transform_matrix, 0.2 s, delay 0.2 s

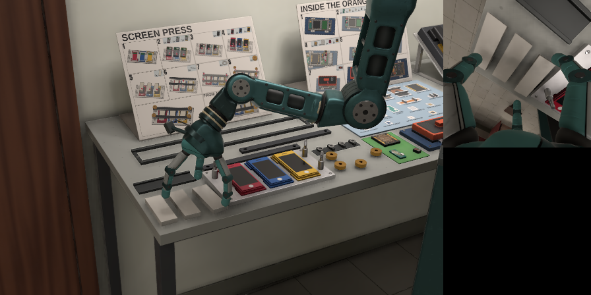R 420 185 904, 10 13 -99, -60 -78 -16, 132, tips 0 -75 153, 64 37 153, -64 37 153. Base. Camera -69 1199 1596, 35 -82 -46, -92 -39 1
matrix: 0.793 -0.602 0.097 0.420 -0.609 -0.783 0.126 0.185 -0.001 -0.159 -0.987 0.904; gripper: 0.132; thumb: 0.000 -0.075 0.153; index: 0.064 0.037 0.153; middle: -0.064 0.037 0.153
base: 0.000 0.000 0.000

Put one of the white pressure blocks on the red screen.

matrix: 0.793 -0.601 0.099 0.419 -0.609 -0.783 0.127 0.184 0.001 -0.161 -0.987 0.899
